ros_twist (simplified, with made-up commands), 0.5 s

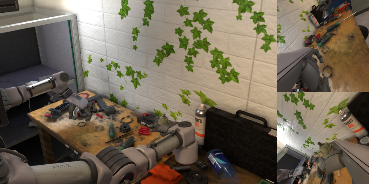R 619 182 856, -46 89 -7, 88 44 -16, 3, tips 28 65 99, 26 105 125, 5 60 123, -11 54 122, -40 102 103. L 468 586 723, 0 0 -100, -79 61 0, 29, tips 16 -16 108, 24 -76 109, 5 -44 75, -11 -40 67, -27 -38 59. Base. Camera 97 -654 1462, 44 79 -43, 86 -50 -3

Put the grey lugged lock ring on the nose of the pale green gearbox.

right_twist: {linear: {x: 0.000, y: 0.000, z: 0.000}, angular: {x: 0.00, y: 0.00, z: 0.00}}
right_gripper: {position: 0.000}
right_thumb: {thumb_x: 0.000, thumb_y: 0.000, thumb_z: 0.000}
right_index: {index_x: 0.000, index_y: 0.000, index_z: 0.000}
right_middle: {middle_x: 0.000, middle_y: 0.000, middle_z: 0.000}
right_ring: {ring_x: 0.000, ring_y: 0.000, ring_z: 0.000}
right_little: {little_x: 0.000, little_y: 0.000, little_z: 0.000}
left_twist: {linear: {x: -0.001, y: -0.004, z: -0.043}, angular: {x: 0.00, y: 0.00, z: 0.02}}
left_gripper: {position: 0.029}
left_thumb: {thumb_x: 0.000, thumb_y: 0.000, thumb_z: 0.000}
left_index: {index_x: 0.000, index_y: 0.000, index_z: 0.000}
left_middle: {middle_x: 0.000, middle_y: 0.000, middle_z: 0.000}
left_ring: {ring_x: 0.000, ring_y: 0.000, ring_z: 0.000}
left_little: {little_x: 0.000, little_y: 0.000, little_z: 0.000}
cmd_vel: {linear: {x: 0.000, y: 0.000}, angular: {z: 0.000}}
